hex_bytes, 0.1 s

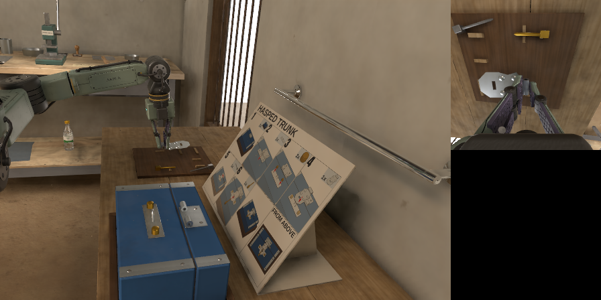R -167 432 1082, 8 99 9, -94 10 -32, 11. Base. Camera 1298, 4 38 93, 100 -10 0

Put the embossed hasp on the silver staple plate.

8FA82D78F89479F6B6FFF800800800
